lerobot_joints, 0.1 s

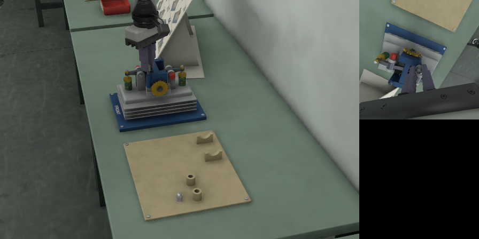R joints -64 110 98 99 71 80 -136, 743 131 1016, 1 0 -100, -97 -25 0, 13. Torso joints 690. Base. Camera 82 -1001 1695, 47 69 -55, 83 -56 -1
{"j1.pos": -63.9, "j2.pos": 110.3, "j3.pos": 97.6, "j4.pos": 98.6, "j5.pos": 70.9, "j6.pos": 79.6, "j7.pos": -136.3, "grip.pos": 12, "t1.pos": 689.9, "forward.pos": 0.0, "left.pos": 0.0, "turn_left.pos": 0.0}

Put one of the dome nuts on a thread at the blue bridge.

{"j1.pos": -63.7, "j2.pos": 110.1, "j3.pos": 97.7, "j4.pos": 98.5, "j5.pos": 71.0, "j6.pos": 79.6, "j7.pos": -136.3, "grip.pos": 0, "t1.pos": 689.9, "forward.pos": 0.0, "left.pos": 0.0, "turn_left.pos": 0.0}
